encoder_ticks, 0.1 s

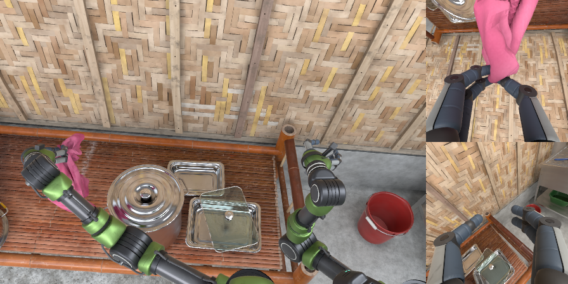R joints -43 62 124 -34 -107 112, 556 -22 813, 77 -47 -43, -58 -80 -17, 50, tips 0 -34 145, 12 33 147, -12 33 147. L joints 65 79 56 23 -79 -139, 531 852 723, 73 -13 -67, 17 98 0, 0, tips 0 1 145, 12 -14 144, -12 -10 148. Torso joints 438. Camera -176 384 1783, 60 -3 -80, 4 -100 7
1560,2749,3455,1656,828,3319,50,0,-34,145,12,33,147,-12,33,147,2788,2942,2686,2309,1150,465,0,0,1,145,12,-14,144,-12,-10,148,438

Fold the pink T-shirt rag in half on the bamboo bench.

1561,2693,3521,1749,828,3293,50,0,-34,146,12,33,147,-12,33,147,2781,2949,2775,2331,1094,542,0,0,-26,126,12,0,138,-12,17,134,438
